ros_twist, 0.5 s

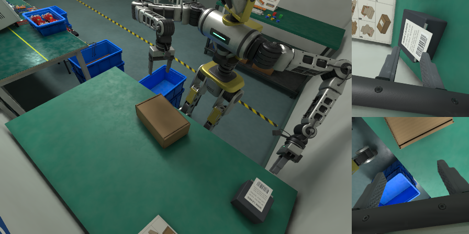R 373 -115 247, 15 -1 -99, 97 -21 14, 85. L 277 556 142, 86 12 -50, -50 -6 -86, 34. Base. Camera 791 448 787, -44 -42 -79, -77 63 9

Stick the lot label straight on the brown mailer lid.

right_twist: {linear: {x: 0.001, y: 0.001, z: 0.000}, angular: {x: 0.00, y: 0.00, z: 0.00}}
right_gripper: {position: 0.085}
left_twist: {linear: {x: 0.053, y: 0.028, z: -0.096}, angular: {x: -0.02, y: 0.00, z: 0.00}}
left_gripper: {position: 0.034}
cmd_vel: {linear: {x: 0.000, y: 0.000}, angular: {z: 0.000}}
